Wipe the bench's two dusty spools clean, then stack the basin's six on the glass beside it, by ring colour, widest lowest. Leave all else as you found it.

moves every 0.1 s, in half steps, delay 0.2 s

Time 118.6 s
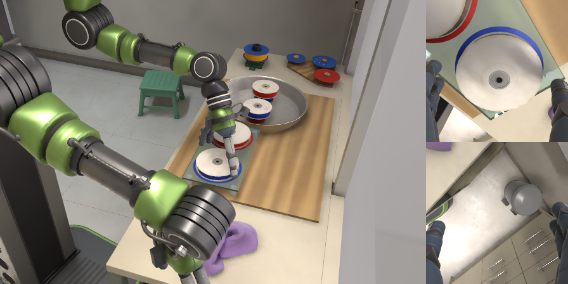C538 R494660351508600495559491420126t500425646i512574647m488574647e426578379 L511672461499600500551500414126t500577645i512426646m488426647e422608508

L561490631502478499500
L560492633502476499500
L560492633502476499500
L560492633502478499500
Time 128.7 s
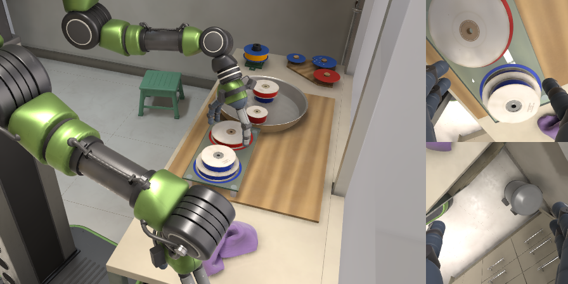C538 R494660351508600495559491420126t500425646i512574647m488574647e426578379 L519664480499600499567500426115t500566645i512435646m488434647e422608508

L554504636502462499500
L553504638502462499500
L553504638502462499500
L552504636502462499500
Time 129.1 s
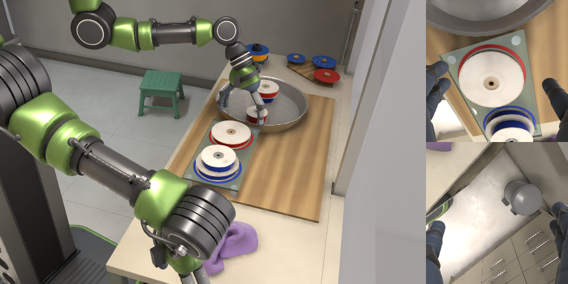C538 R494660351508600495559491420126t500425646i512574647m488574647e426578379 L527665499499600499580500440115t500566645i512435646m488434647e427607508

L552504636502462499500
L554504636502462499500
L554502636502462499500
L552502632502464499500
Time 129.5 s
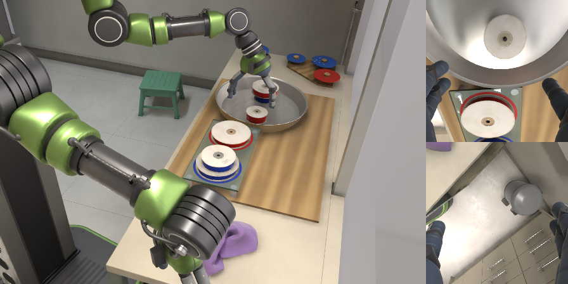C538 R494660351508600495559491420126t500425646i512574647m488574647e426578379 L537666524500600499592500461115t500566645i512435646m488434647e438606513

L549502625502466499500
L542504610502470499500
L534506592502474499500
L525508568502480499500
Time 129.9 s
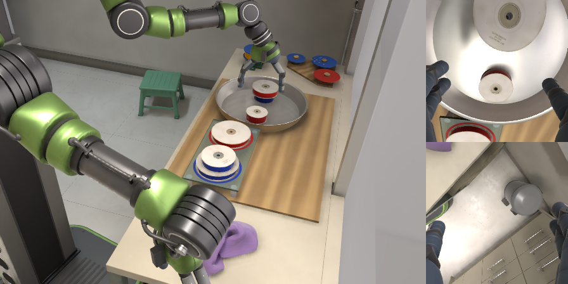C538 R494660351508600494559491420126t500425646i512574647m488574647e426578379 L546667545500600499598500480115t500566645i512435646m488434647e450602520

L515510543
L507508523502494499500
hold
hold
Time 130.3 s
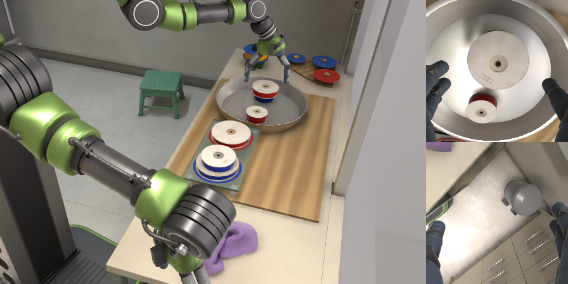C538 R494660351508600494559491420126t500425646i512574647m488574647e426578379 L551669556499600500600500491115t500566645i512435646m488434647e455599524

hold
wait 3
L495498498
hold
hold
